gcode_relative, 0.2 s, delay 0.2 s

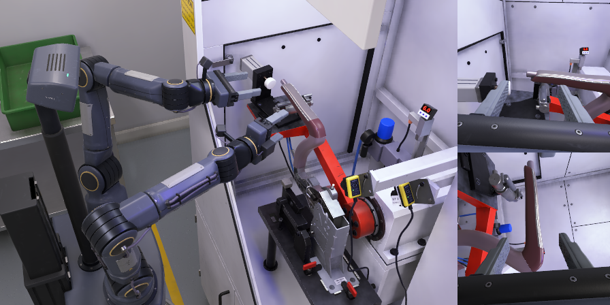R 534 -116 406, 90 44 -5, 9 -6 99, 71. L 511 42 446, 99 8 -13, 7 -100 -6, 72. Camera 34 -1039 1246, 27 69 -67, 93 -36 0

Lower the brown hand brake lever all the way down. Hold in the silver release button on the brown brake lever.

T1 G91 G1 X0.0 Y-0.1 Z0.0
T2 G91 G1 X0.3 Y-0.5 Z0.2
